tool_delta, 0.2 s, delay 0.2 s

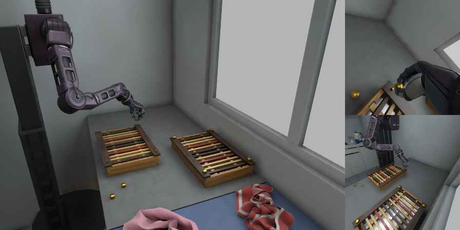R -195 507 1193, 0 100 -1, 84 1 54, 11, tips 12 27 104, 20 51 105, 5 51 105, -8 35 48, -17 33 45. Base. Camera 614, 0 38 92, 100 1 0

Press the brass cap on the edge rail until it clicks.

R500500509500500504489t501512496i499493498m500496498r500500500l500501500 B500500500
